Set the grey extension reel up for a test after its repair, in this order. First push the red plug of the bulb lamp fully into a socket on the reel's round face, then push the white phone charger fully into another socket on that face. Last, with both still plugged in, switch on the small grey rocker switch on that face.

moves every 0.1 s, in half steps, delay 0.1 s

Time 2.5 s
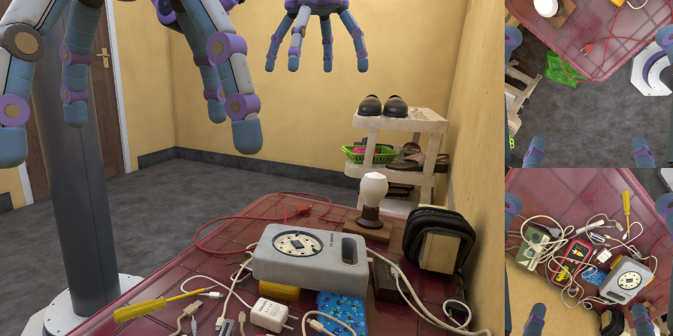C517 R476513320500600500550500586195t500390679i609500679m500609679r391500679 L534497435500600500450500414195t500610679i610500679m500390679r390500679

hold
Ri503500499r497500499
Ri513500494r487500494
Ri523500489r477500489
Ri526500486r474500486
Ri521500486r479500486
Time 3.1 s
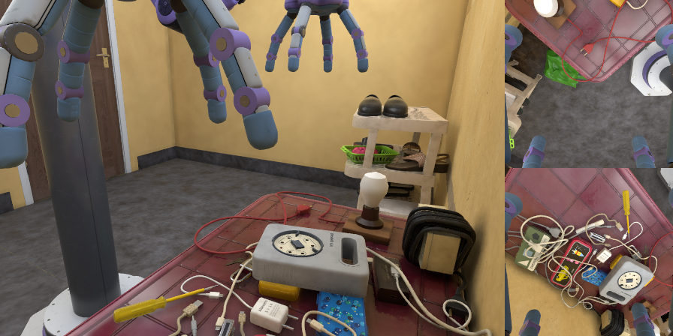C517 R476513320500600500550500586195t500390679i627500671m500609679r373500671 L534497435500600500450500414195t500610679i610500679m500390679r390500679

Ri514500489r486500489
Ri505500495r495500495
Ri506500494r494500494
Rt500501500m500499500 Lt500499500i499500500m500501500r501500500
Rt500512500m500488500 L500506500500498500500t500488500i488500500m500512500r512500500
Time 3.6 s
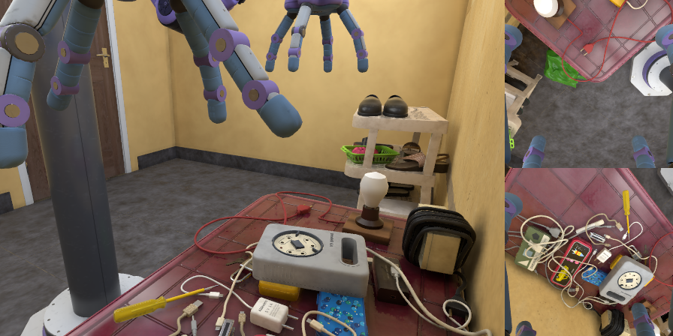C517 R476513320500600500550500586195t500390679i640500663m500609679r360500663 L534497435500600500450500414195t500610679i610500679m500390679r390500679

L500518500500496500500i488500500m500512500r512500500
Rt500510499m500489499 L499528502499492502500t500490500i489500500m500511500r511500500
Rt500506499m500490499 L499532502498490501500t500494500i489500500m500511500r511500500
Rt500506500m500489500 L499536502498490499500t500495500i489500500m500511500r511500500
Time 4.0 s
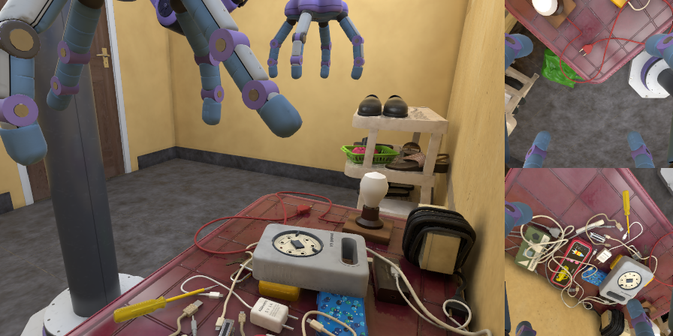C517 R476513320500600500550500586172t500404679i640500663m500595679r360500663 L534501436499600500453499412173t500597679i596500679m500404679r404500679

Rt500506500m500488500 L499540502500490500500t500495500i489500500m500511500r511500500
Rt500507500m500487500 L501542502500490500500t500493500i489500500m500511500r511500500
Rt500508500m500488500 L501544502498490499500t500492500i489500500m500511500r511500500
Rt500508500m500488500 L501548504498488499500t500492500i489500500m500511500r511500500
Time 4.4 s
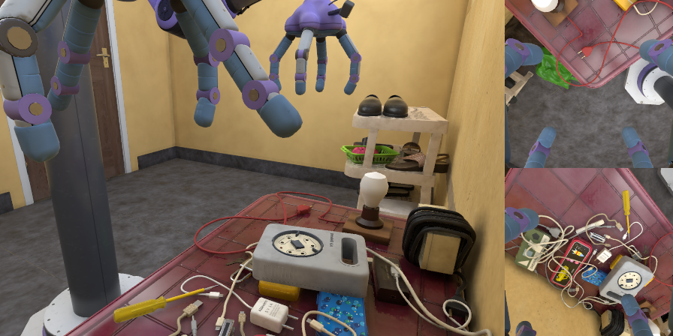C517 R476513320500600500550500586148t500412679i640500663m500580679r360500663 L534510436499600499460499408151t500589679i582500679m500418679r418500679

Rt500508500m500488500 L501550502498486499500t500491500i489500500m500511500r511500500
Rt500508500m500488500 L501552502498486499500t500491500i488500500m500512500r512500500
Rt500508500m500488500 L499554502499488498500t500491500i488500500m500512500r512500500
Rt500509500m500488500 L499554502497486497500t500491500i488500500m500512500r512500500
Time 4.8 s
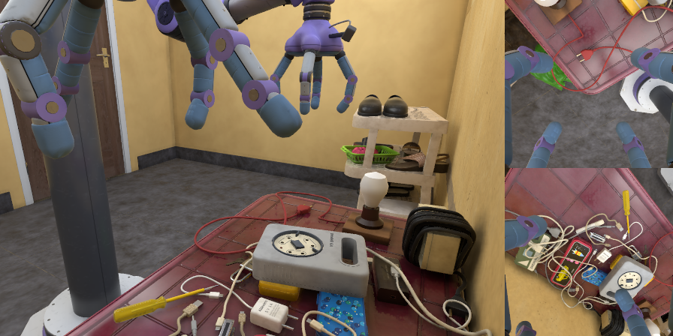C517 R476513320500600500550500586123t500423679i640500663m500566679r360500663 L534521436499600498469498405125t500577679i568500679m500432679r432500679

Rt500510500m500488500 L499554502497486497500t500490500i488500500m500512500r512500500
Rt500512500m500488500 L499556504497486497500t500489500i488500500m500512500r512500500
Rt500512500m500488500 L499558504499486498500t500488500i487500500m500513500r513500500
Rt500512500m500488500 L499558504499486498500t500488500i487500500m500513500r513500500
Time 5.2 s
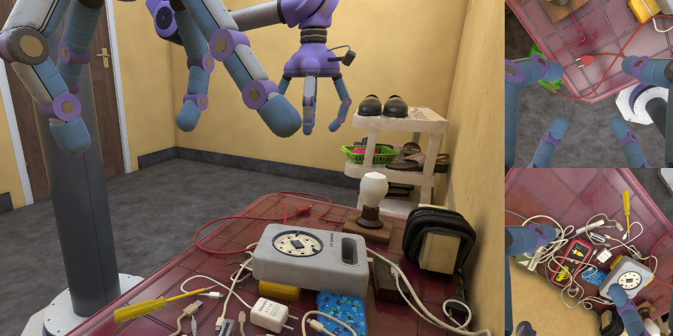C517 R476513320500600500550500586095t500436679i640500663m500551679r360500663 L534533437501600496479497402098t500564679i553500679m500447679r447500679

Rt500512500m500488500 L499556502497486495500t500487500i487500500m500513500r513500500
Rt500512500m500488500 L499556504497486495500t500487500i494500500m500506500r506500500
Rt500512500m500488500 L499556504497486495500t500487500i494500500m500506500r506500500
Rt500512500m500488500 L499556502497488495500t500494499i498500499m500502499r502500499
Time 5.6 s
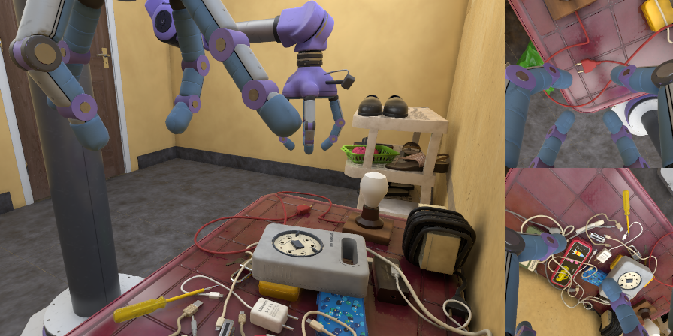C517 R476513320500600500550500586065t500452679i640500663m500537679r360500663 L534545438503600495490496401069t500547679i541500679m500459679r459500679

Rt500512500m500494500 L498556501497488495500t500489496i480500493m500520493r520500493
Rt500512500m500495500 L499554504497488497500t500495500i499500500m500501500r501500500
Rt500512500 L499552504497488497500t500489496i486500494m500514494r514500494
Rt500504498i505500496m500490496r495500496 L499550502497488495500t500500502i508500503m500492503r492500503
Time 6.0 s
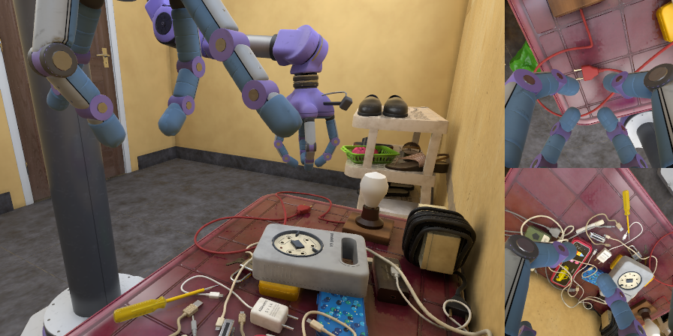C517 R476513320500600500550500586041t500467679i640500663m500528679r360500663 L534556438506600494499494400049t500537678i531500677m500469677r469500677

Rt500514492i502500498m500475486r498500498 L498548501497488495500
Rt500502500i505500496m500501500r495500496 L499544504497488495500
Ri505500496r495500496 L499542504497490495500
Ri505500496m500514507r495500496 L497540503497490495500
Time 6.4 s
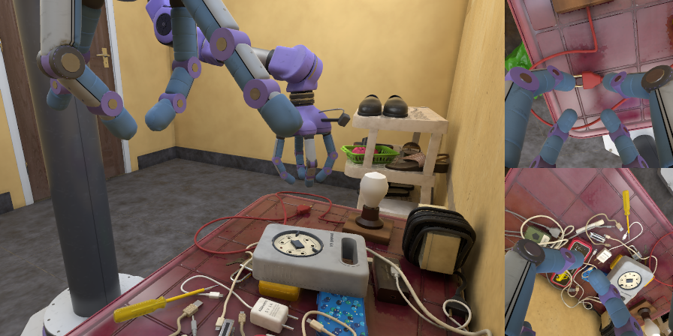C517 R476513320500600500550500586021t500476676i641500662m500517674r359500662 L534566439510599493507492401054t500537679i537500679m500463679r463500679

Ri503500497r497500497 L499538502497492495500
L499534502497492495500
Ri502500498r498500498 L497528503497494497500
Ri504500496r496500496 L497520503497496497500
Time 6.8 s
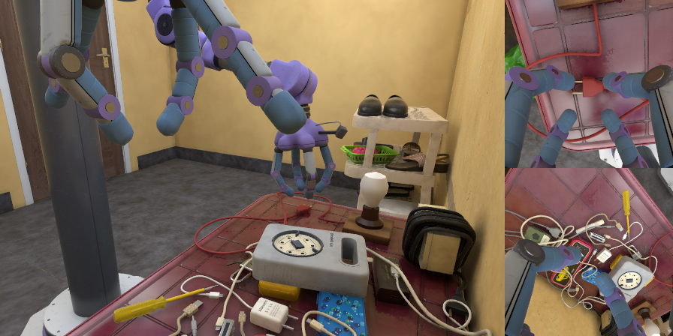C517 R476513320500600500550500586033t500473678i643500660m500526679r357500660 L534574439513599492513490401055t500537679i537500679m500463679r463500679

L499510502499498498500
hold
hold
L499512498
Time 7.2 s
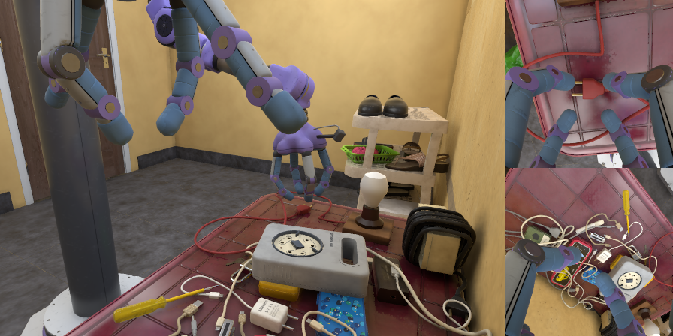C517 R476513320500600500550500586033t500473678i643500660m500526679r357500660 L534576439514599491514489402055t500537679i537500679m500463679r463500679

L497526497
L499532498
L500530500
L500524500
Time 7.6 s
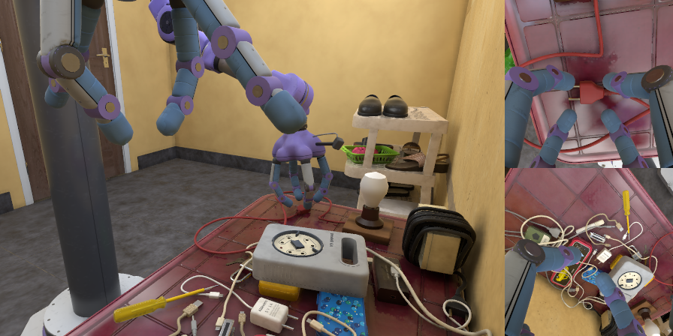C517 R476513320500600500550500586033t500473678i643500660m500526679r357500660 L534581439514599491514489402055t500537679i537500679m500463679r463500679

L498520499t500499500i499500500m500501500r501500500
L499512502499500502500t500495498i494500498m500506498r506500498
L497506503501500502500t500497500i497500500m500503500r503500500
L492502506503500503500t500496498i495500498m500505498r505500498
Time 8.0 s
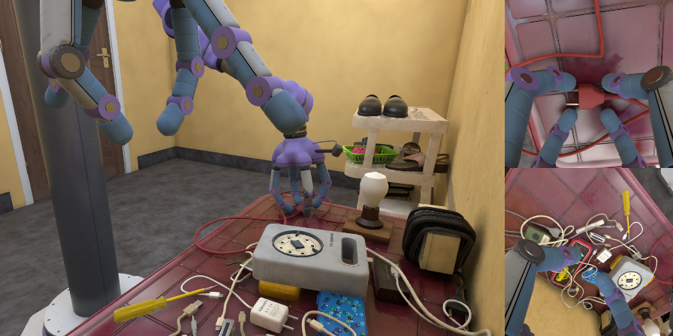C517 R476513320500600500550500586033t500473678i643500660m500526679r357500660 L533585439513599491514489402049t500535678i534500678m500466678r466500678

L485504509505500505500t500493497i490500496m500510496r510500496
L483504510504500507500t500501501i501500501m500499501r499500501
L483500510506500510500t500499500i497500499m500502499r502500499
L480502511506500510500t500499500i498500500m500502500r502500500
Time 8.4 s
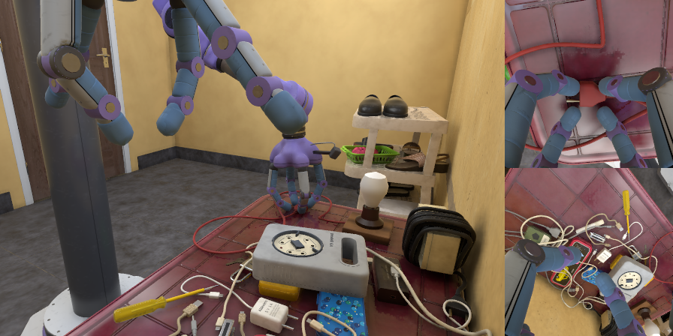C517 R476513320500600500550500586033t500473678i643500660m500526679r357500660 L530585441509599494515493401042t500532678i530500677m500470677r470500677

L482502512506500508500t500496498i495500498m500505498r505500498
L485504510504500507500t500496498i495500498m500505498r505500498
L490502508503500505500t500497499
L495500505t500499500i499501500m500500501r500500501
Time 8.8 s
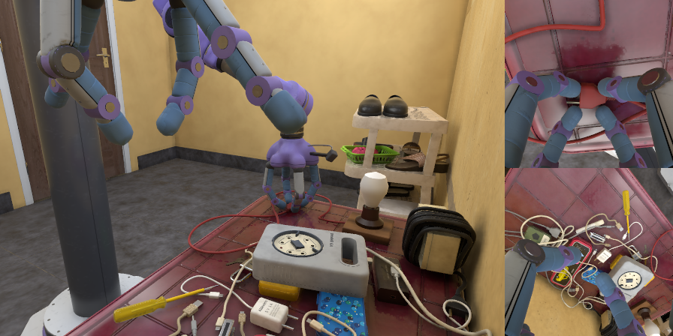C517 R476513320500600500550500586033t500473678i643500660m500526679r357500660 L527586443504600497515497401035t500529676i526499676m500474675r475500675

L496500501501500502500t500501501i502501501m500498501r497500502
Li503501502m500497502r496500502
Lt500501501
Lt500501501i502500501m500497501r497500501
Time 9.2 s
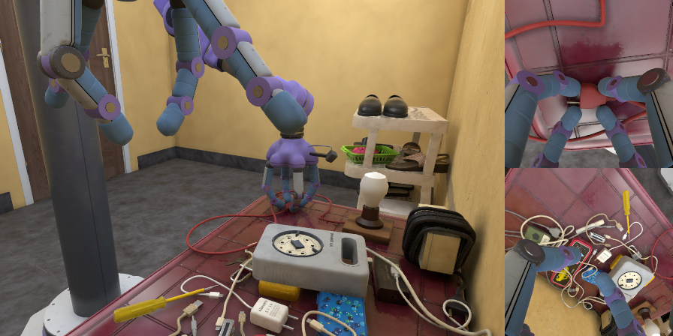C517 R476513320500600500550500586033t500473678i643500660m500526679r357500660 L526586444502600498515498401037t500530677i528500677m500472677r473500677

Lm500498501
Li502500501r498500501
L500500500t500503501i505500502m500496502r495500502
Lt500494501i495500501m500506501r505500501
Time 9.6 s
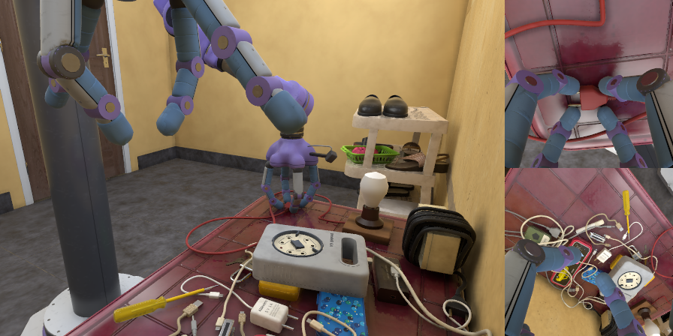C517 R476513320500600500550500586033t500473678i643500660m500526679r357500660 L526586444502600498515498401041t500531678i530500678m500470678r470500677

L500502500t500490501i489500501m500511501r510500501
Lt500489500r511500500
Lt500495497i492500496m500507497r507500497
Lt500488494i483500491m500516492r517500492
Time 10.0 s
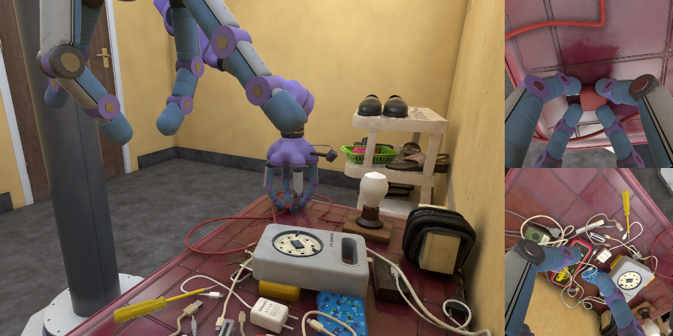C517 R476513320500600500550500586033t500473678i643500660m500526679r357500660 L526585443502600499515498401031t500525681i527500681m500475681r473500681

L498500501t500483491i476500487m500523488r523500488
L500488500t500484493i477501489m500521489
L501472498m499520490
L500454494
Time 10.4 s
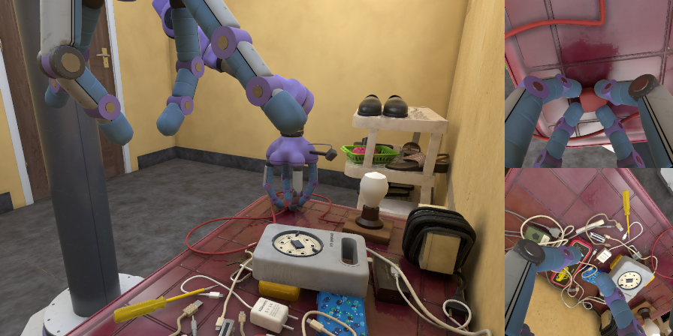C517 R476513320500600500550500586033t500473678i643500660m500526679r357500660 L526584443502600498515498401026t500523679i525498679m501478679r473500680

L494436490
L493434486
L496458491
hold
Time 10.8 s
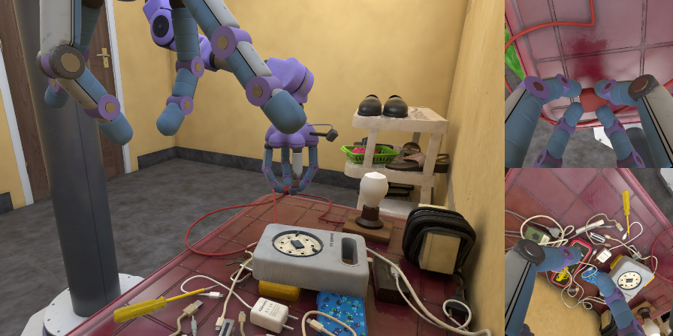C517 R476513320500600500550500586033t500473678i643500660m500526679r357500660 L525571441503600498515498401025t500524680i524498680m501478679r473500680

hold
hold
hold
R512508524505498495500 L494486476486494507500
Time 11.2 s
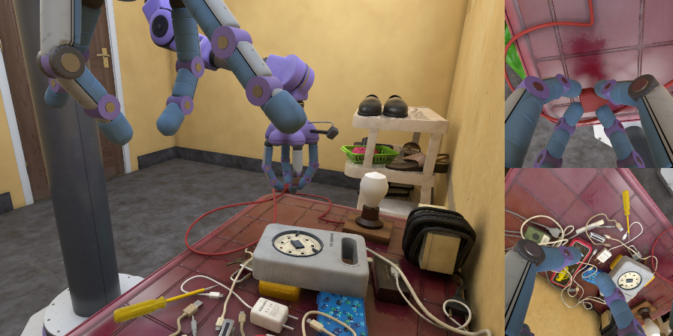C517 R476513320500600500550500586033t500473678i643500660m500526679r357500660 L525571441502600498515498401025t500524680i524498680m501478679r473500680

R524518550513494489500 L489472449472488513500
R535526569519492484500 L486460428462484517500
R539528579522492481500 L483454417455482521500
R544532590526492480500 L481446408450480524500
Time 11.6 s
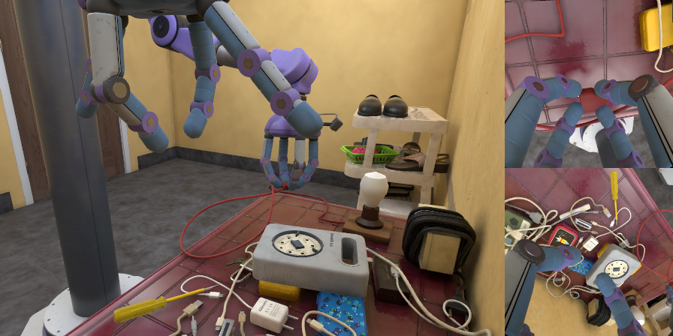C517 R482517331508599510546487588033t500473678i643500660m500526679r357500660 L522565429495597478525480405025t500524680i524498680m501478679r473500680

R547534597528492479500 L477444407447478527500
R548536600528490479500 L477444407445478527500
R548538602527490476500 L478448411448480526500
R549536604527492476500 L479454422457482522500
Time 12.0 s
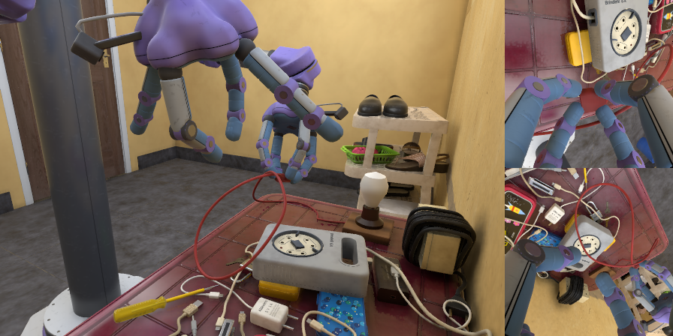C517 R492524352521593530537464586033t500473678i643500660m500526679r357500660 L518553409485581443544454423025t500523680i524498680m501479679r473500680

R548534602529494477500 L483462438464484519500
R543532594526494478500 L489478464478490513500
R540532585522494481500
R534526575519496482500
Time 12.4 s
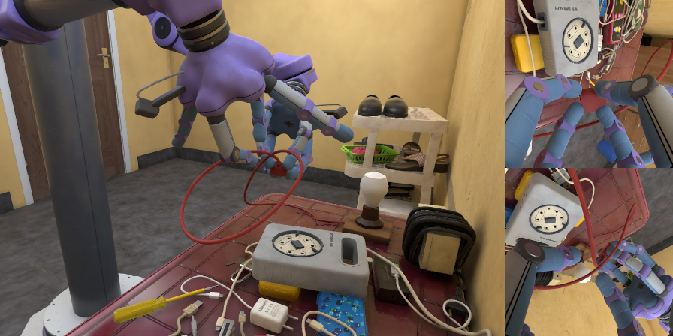C517 R502531374532581548525444579033t500473678i643500660m500526679r357500660 L515546397482566427556446437025t500523680i524498680m501479679r473500680

R527520561516498486500 L500500500498500499500
R516512535
R505504512503500497500
hold
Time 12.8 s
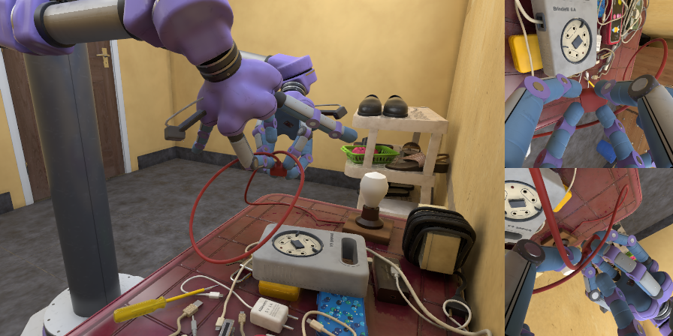C517 R507534384538574556519435574033t500473678i643500660m500526679r357500660 L515546397483565426556445438025t500523680i524498680m501479679r473500680

hold
hold
hold
hold
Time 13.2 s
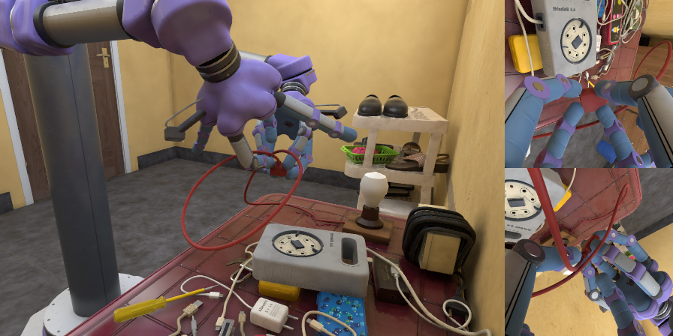C517 R507534384538574556519435573033t500473678i643500660m500526679r357500660 L515546397483565426556445438025t500523680i524498680m501479679r473500680

hold
hold
hold
hold
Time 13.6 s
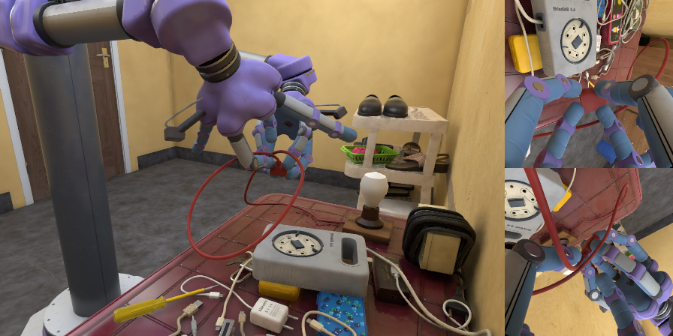C517 R507534384538574556519435573033t500473678i643500660m500526679r357500660 L515546397483565426556445438025t500523680i524498680m501479679r473500680

hold
hold
hold
hold
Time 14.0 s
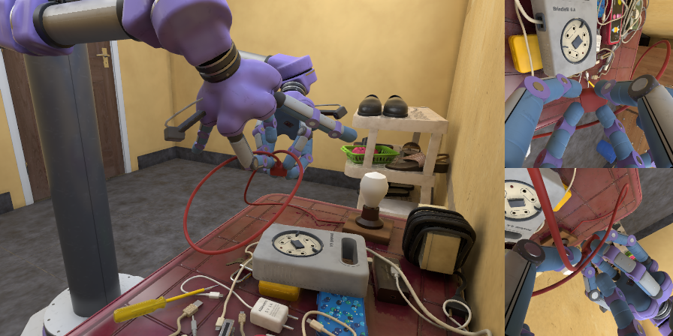C517 R507534384538574556519435573033t500473678i643500660m500526679r357500660 L515546397483565426556445438025t500523680i524498680m501479679r473500680

hold
hold
hold
R506512508
R510524515
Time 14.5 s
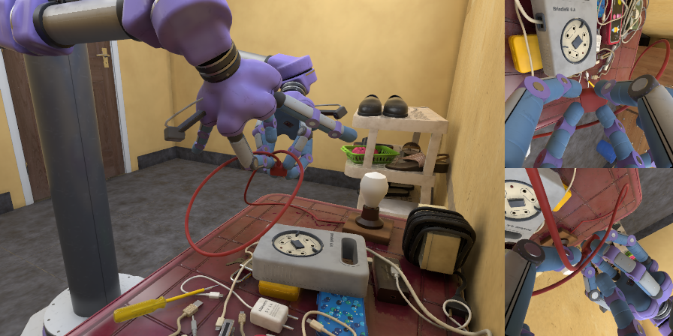C517 R507534384538574556519435573033t500473678i643500660m500526679r357500660 L515546397483565426556445438025t500523680i524498680m501479679r473500680

R515532523
R516532525
R517530523
R513526520
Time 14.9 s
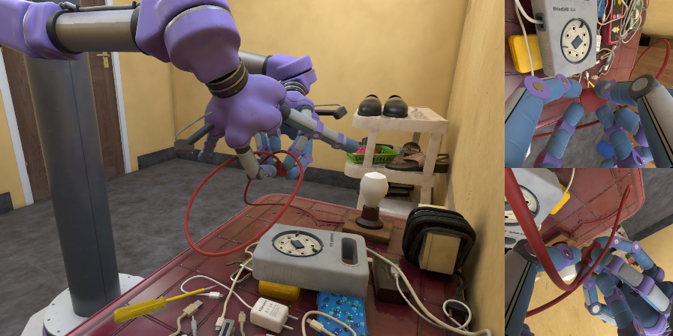C517 R510540389538574556519435573033t500473678i643500660m500526679r357500660 L515546397483565426556445438025t500523680i524498680m501479679r473500680

R509520513
R506512510
hold
R501502502
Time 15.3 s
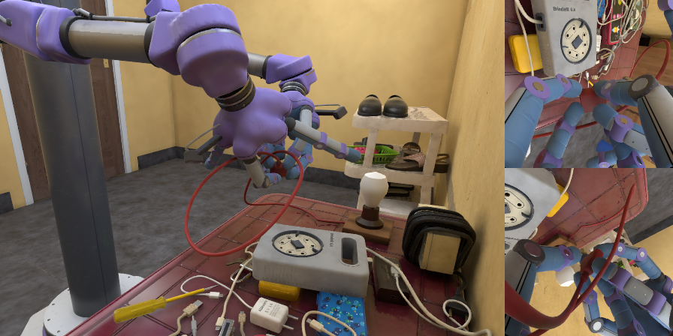C517 R512544392538574556519435573033t500473678i643500660m500526679r357500660 L515546397483565426556445438025t500523680i524498680m501479679r473500680

hold
hold
hold
Rt500504500i503500497m500495500r497500497
hold
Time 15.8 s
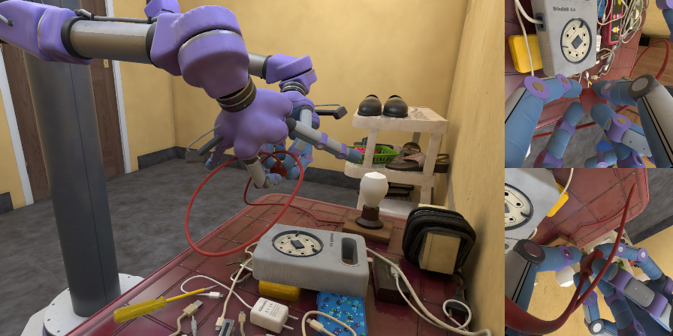C517 R512544392538574556519435573033t500473678i643500660m500526679r357500660 L515546397483565426556445438025t500523680i524498680m501479679r473500680

Rt500504500m500495500
Rt500504500m500495500
Rt500504500m500495500
Rt500504501m500495500
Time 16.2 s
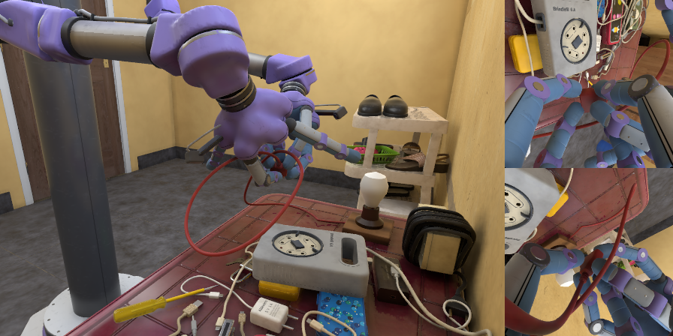C517 R512544392538574556519435573021t500479679i642500661m500520679r358500661 L515546397483565426556445438025t500523680i524498680m501479679r473500680

Rt500504501m500494500
Rt500505500m500494500
Rt500506499m500494499
Rt500502499m500498499
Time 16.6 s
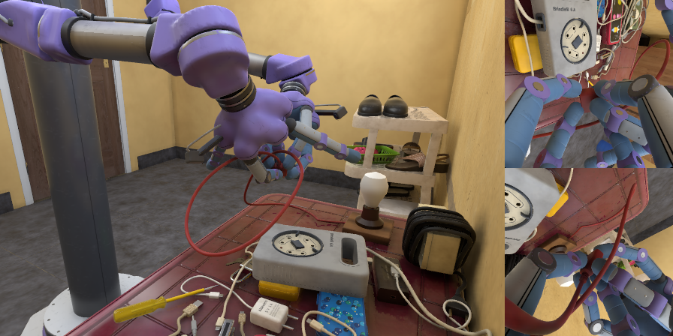C517 R512544392538574556519435573011t500484680i642500661m500514680r358500661 L515546397483565426556445438025t500523680i524498680m501479679r473500680

Rt500513492i502500499m500480487r499500499
Rt500525482i498500502m500464472r502500502
Rt500533475i494500505m500455460r506500504
Rt500531476i492500506r507500506
Ri491500507r508500506
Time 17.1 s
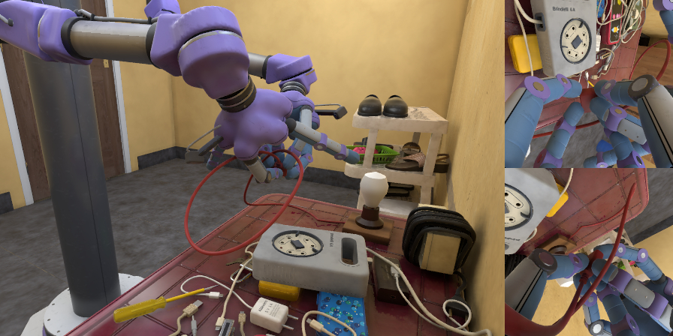C517 R512544392538574556519435573006t500486678i641500662m500512678r361500664 L515546397482565426556445438025t500523680i524498680m501479679r473500680

Ri493500505r508500505
Ri492500505r507500505
Rt500530477i496500503r506500504
Ri495500503r506500503
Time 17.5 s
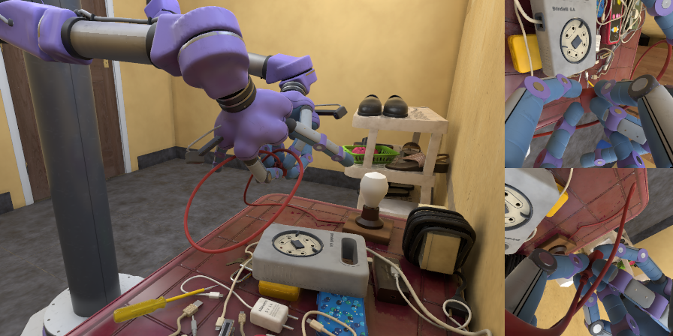C517 R513544392538574556519435573006t500487678i630500670m500512678r371500671 L515546397482565426556445438025t500523680i524498680m501479679r473500680

Rr501500501 Li479502489m499518490r523500489
Ri499500501r501500501 Lt500492495i487502493m499511494r516500492
Ri498500501r502500501 Lt500504498i501502497m499496498r501500496
Ri498500501r498500498 Lt500512499i511502499m498486500r492500498
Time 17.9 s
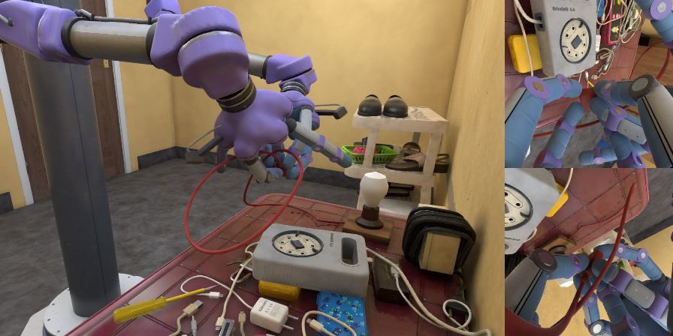C517 R513544392538574556519435573006t500487678i626500673m500512678r373500672 L515546397482565426556445438025t500524679i524498680m502479679r473500680

Ri499500500r496500498 Lt500513500i513501500m498484501r490500499
Ri499500500r501500500 Lr490500501
Ri498500501r504500502 Lt500503501i505500501m500495501r495500501
Ri496500502 Li501500500m500499500r499500500
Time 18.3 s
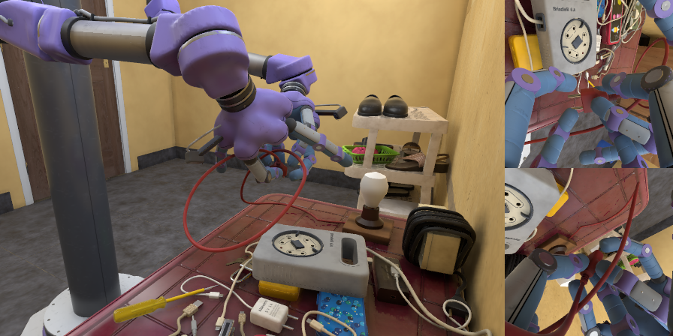C517 R512544392538574556519435573006t500487678i624500673m500512678r373500672 L515546397482565426556445438053t500537679i536500679m500464679r464500678

Ri496500502r504500502 Lt500499500
hold
Ri497500501r504500502
hold
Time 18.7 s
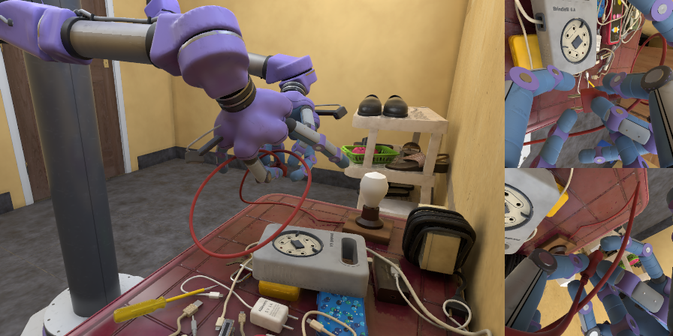C517 R512544392538574556519435573006t500487678i620500675m500512678r379500675 L515546397482565426556445438054t500537679i537500679m500463679r463500678

Ri497500501r503500501
hold
hold
Rt500530478i498500501r502500501 L503488513t500503500i503500500m500497500r497500500
